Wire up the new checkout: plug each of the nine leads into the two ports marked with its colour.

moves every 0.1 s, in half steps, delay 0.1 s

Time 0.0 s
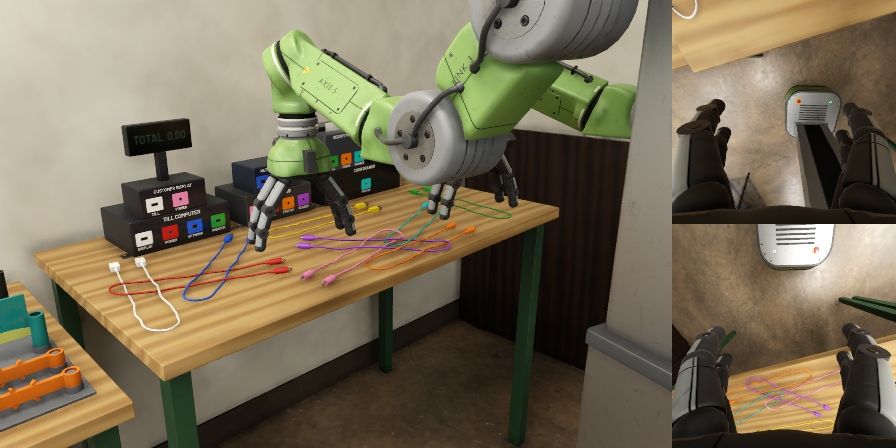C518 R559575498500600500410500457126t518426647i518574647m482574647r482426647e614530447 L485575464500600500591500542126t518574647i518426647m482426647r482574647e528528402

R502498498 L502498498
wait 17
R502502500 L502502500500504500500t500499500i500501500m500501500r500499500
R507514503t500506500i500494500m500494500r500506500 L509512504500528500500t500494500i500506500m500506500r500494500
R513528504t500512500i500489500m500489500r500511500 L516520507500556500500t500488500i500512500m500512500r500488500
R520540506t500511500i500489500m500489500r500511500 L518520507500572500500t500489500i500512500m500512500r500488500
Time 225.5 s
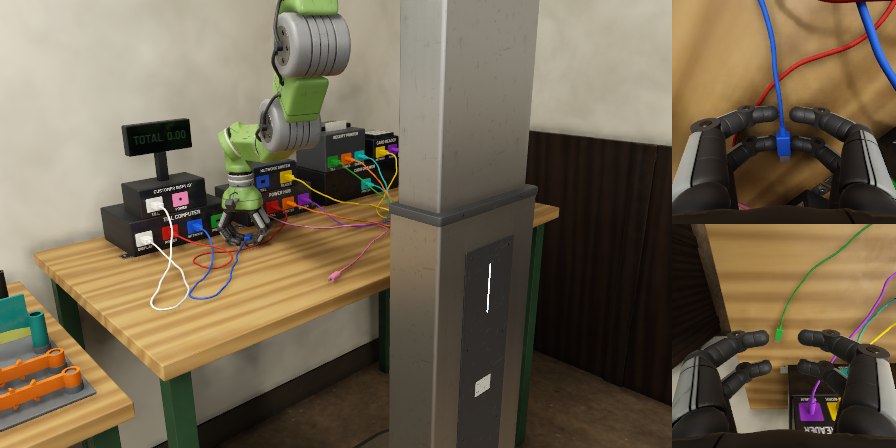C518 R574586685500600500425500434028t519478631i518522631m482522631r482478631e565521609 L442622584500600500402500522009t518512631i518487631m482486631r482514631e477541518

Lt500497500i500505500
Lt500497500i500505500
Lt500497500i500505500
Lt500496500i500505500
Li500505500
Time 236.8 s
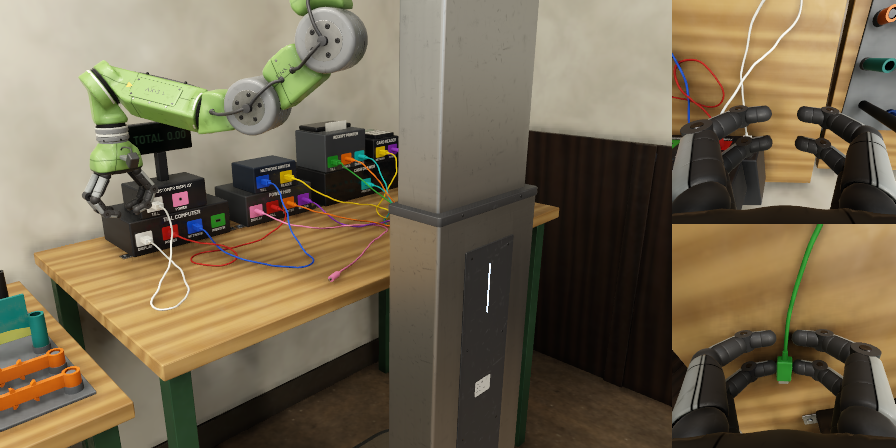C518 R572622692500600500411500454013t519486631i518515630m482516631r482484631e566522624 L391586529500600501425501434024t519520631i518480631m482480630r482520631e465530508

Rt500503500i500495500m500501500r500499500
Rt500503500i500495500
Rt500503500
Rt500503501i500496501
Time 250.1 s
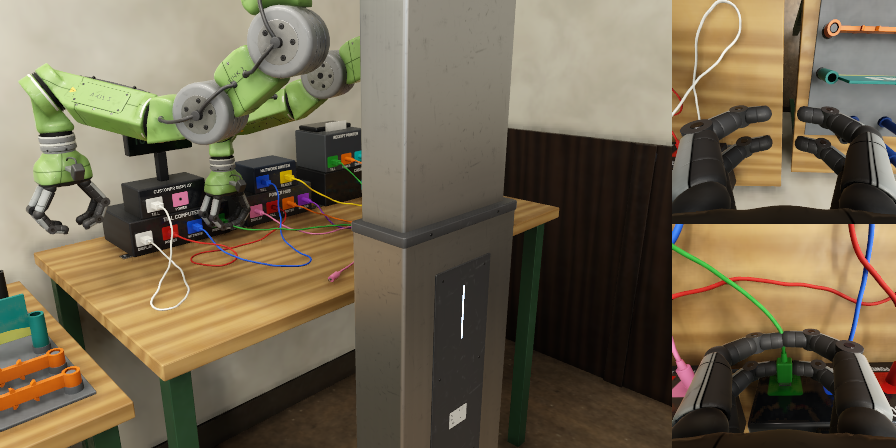C518 R430614592500600500425500434000t517495629i518504628m482514629r482486629e496522564 L376586506500600501425501434024t519520631i518480631m482480630r482520631e450530486

R492496512i500466464
R490494512
R489492515
R487492517
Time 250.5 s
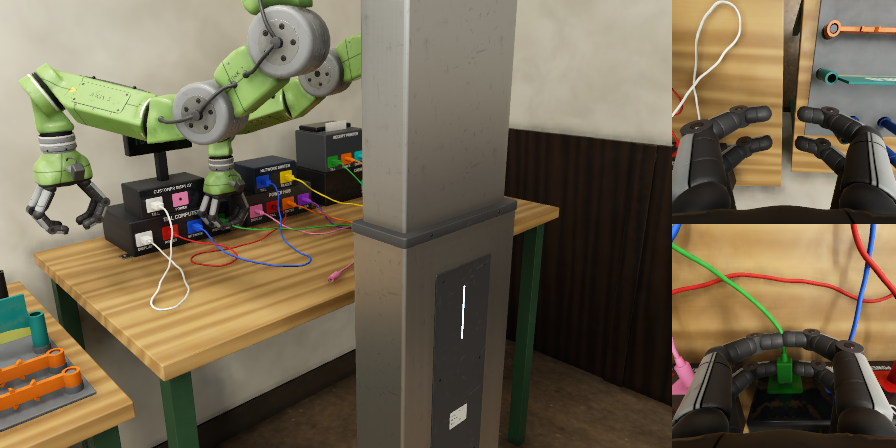C518 R430614592501600500425500433000t517495629i518504629m482514629r482486629e494521565 L376585506500600501425501434024t519520631i518480631m482480630r482520631e450530486

R485492519
R487492517
R485490517
hold
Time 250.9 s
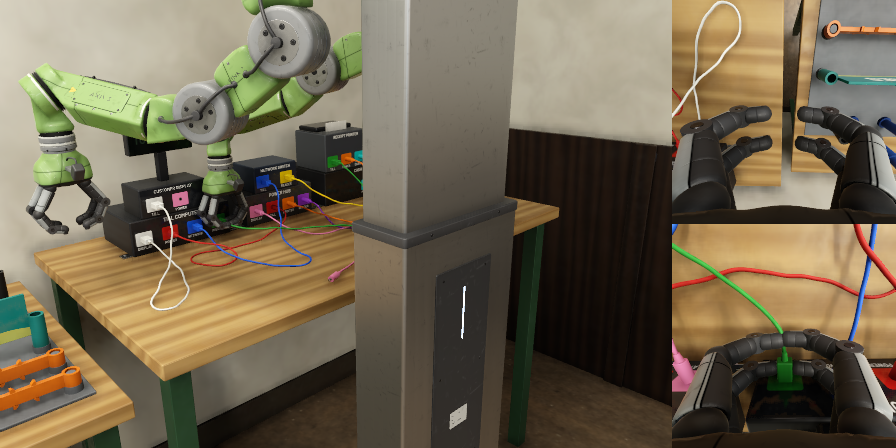C518 R429614593501600500425500433000t517495629i518504629m482514629r482486629e493520566 L376585506500600501425501434024t519520631i518480631m482480630r482520631e449530486

R487492517
R492494510
R498496502
R500496502
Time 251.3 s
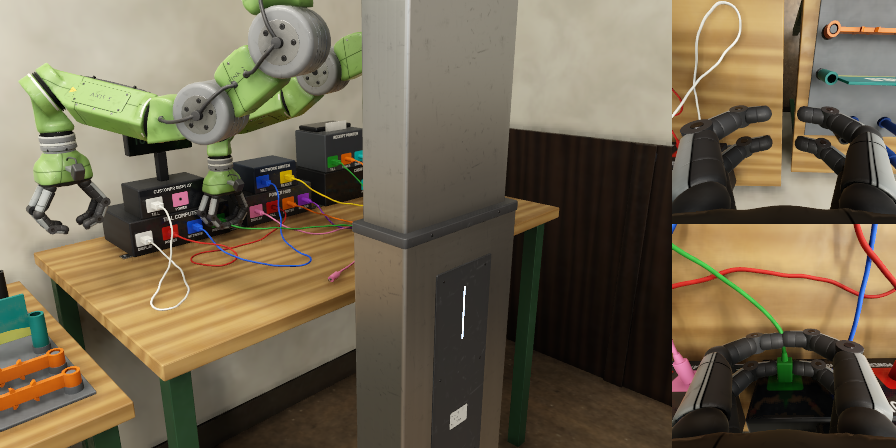C518 R429614593500600500425500434000t517495629i518504629m482514629r482486629e493520566 L376585506500600501425501434024t519520631i518480631m482480630r482520631e450530486

hold
hold
hold
Rt502521482i500469469m500465470r500534470 L516502519500496500500
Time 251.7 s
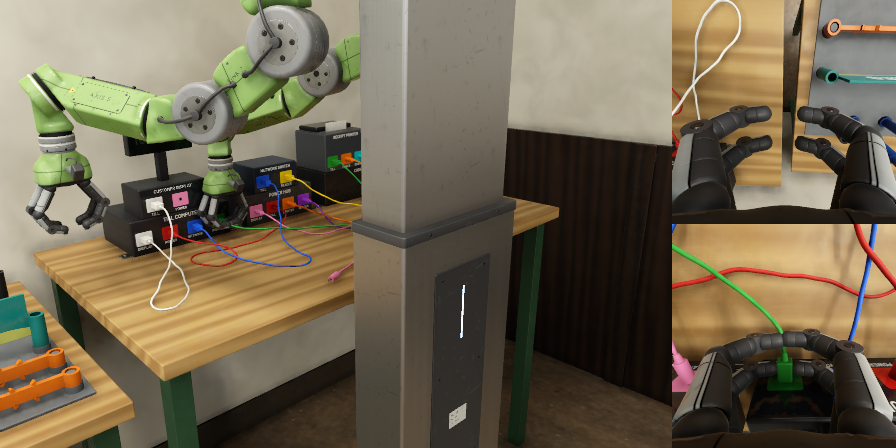C518 R429614593500600500425500434000t517495629i518504629m482514629r482486629e494521566 L375586506500600501425501434024t519520631i518480631m482480630r482520631e449530486

R498498502t501509491i500484486m500478485r500521485 L529508543500490500500
Rt501491500i500507499m500498498r500501498 L543514565500478500500
Rt500484502i500517502m500507501r500493501 L551518582500466500500
Rt500483503i500520503m500508501r500492501 L555520591500456500500
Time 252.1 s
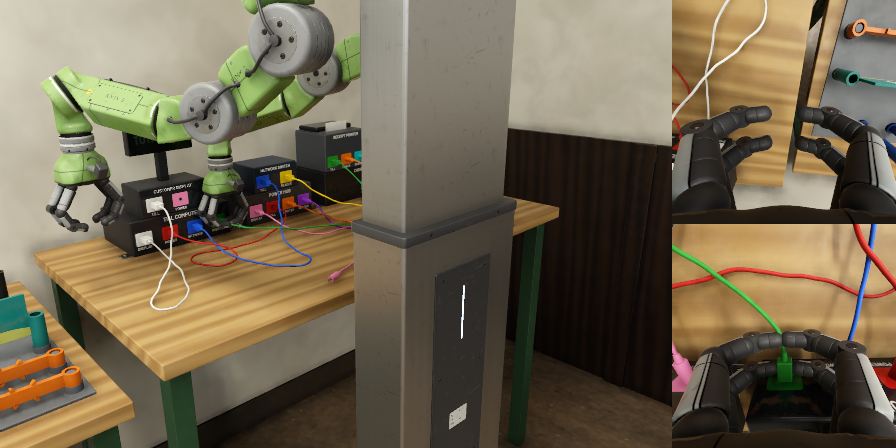C518 R429614593500600500425500434000t518491628i518505627m482514629r482486629e494521566 L382588517500600500433500426024t519520631i518480631m482480630r482520631e452530487

Rt500487503i500518503m500508502r500491502 L553520591500450500500
Rt500497501i500506501m500504501r500496501 L556520589502450500500
R505494497t500501500i500500501m500500501r500500501 L563520583502450500500
R513476491i500497500m500499500r500501500 L578520564502456500500
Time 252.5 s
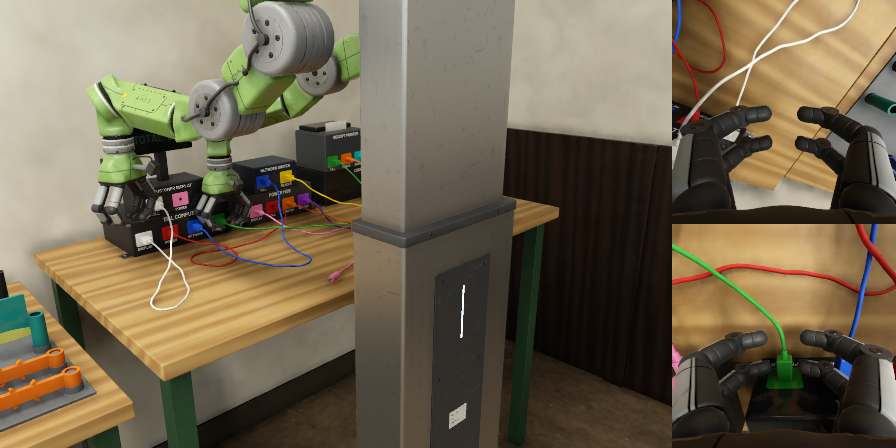C518 R428614594500600500425500434031t518477631i518524631m482522631r482478631e494520566 L393593536500600500463500407024t519520631i518480631m482480630r482520631e455530490

R525456483 L594520542502464500500
R547442470t500501500 L603516514502478500500
R568436460t500500499 L606514491502488500500
R581436455t500504498i500494497m500494497r500506497 L608514479502482500500
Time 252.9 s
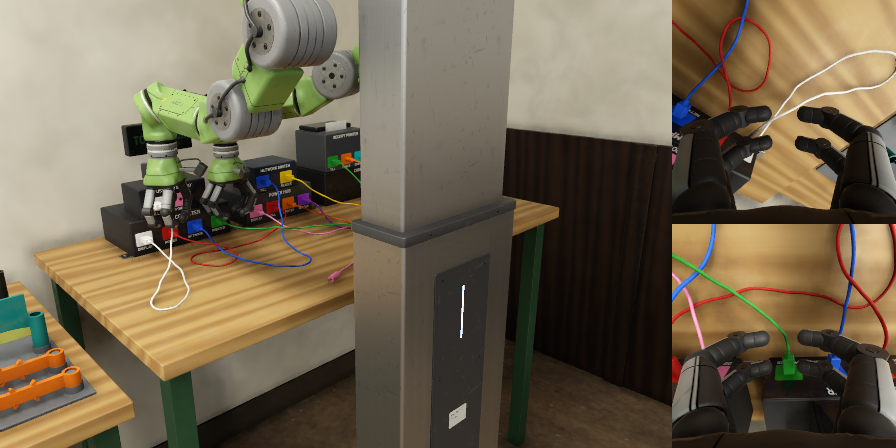C518 R435605589499600500425500434027t518479631i518521631m482521631r482479631e502522562 L412597544500600500485500401024t519520631i518480631m482480630r482520631e463530487

R588442460t500501500i500499500m500499500r500501500 L607514473502468500500
R592448482t500504498i500493497m500493497r500507497 L604514471502458498500
R595452506t500499501i500502501m500502501r500498501 L602516471500452498500
R592460533 L602516471500450498500e518492435
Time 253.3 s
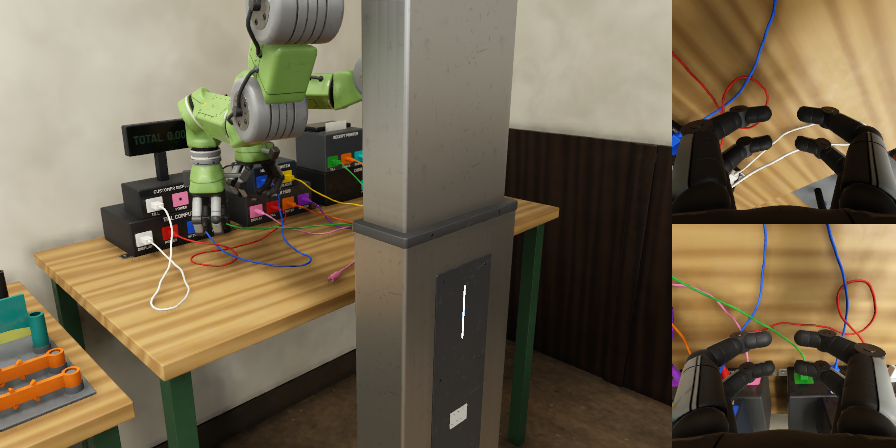C518 R454592583499600500425499434019t518482629i518517629m482517629r482483629e522522554 L435600538499600500510501401024t519520631i518480631m482480630r482520631e473528474

R588470554r500497502 L603514473502450498500e507500433
R582478561 L602514471502450498500
R575484559 L604516471500448498500
R558490548 L605516473500448498500
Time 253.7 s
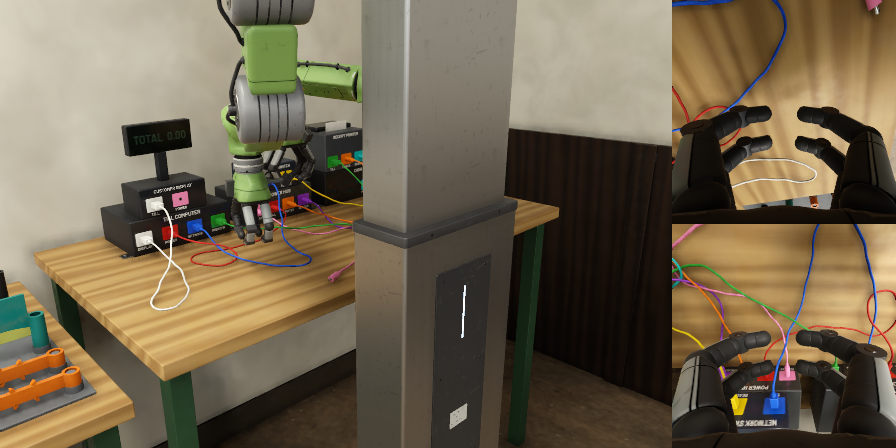C518 R471586594499600500425499434024t518480630i518520630m482520630r482480631e534520551 L457603533499600500546501411024t519520631i518480631m482480630r482520631e475527460

R542496535 L604518477500448498500
R524498518 L605518483500450498500
R509500506 L604520491500450498500
L600522499501456496500
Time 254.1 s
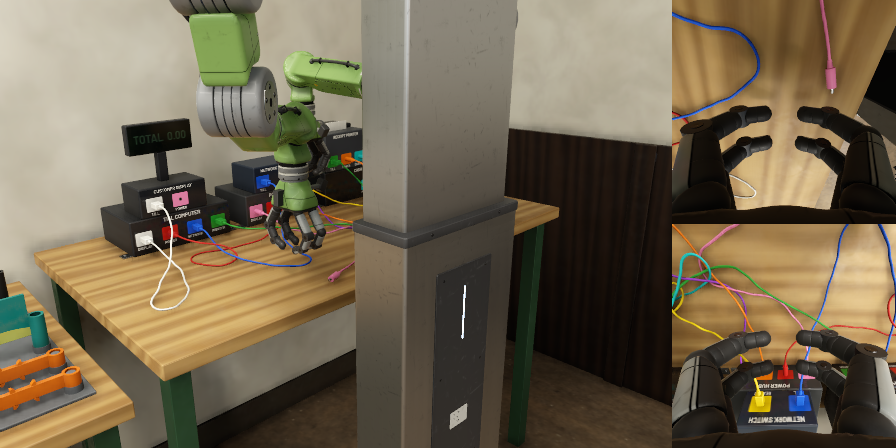C518 R479585600499600500425499434024t518480630i518520630m482520630r482480631e537520551 L479607528498600500575501434024t519520631i518480631m482480630r482520631e465524456

L591522506501466496500
L573518508500478498500
L553512508500488498500
L529506504
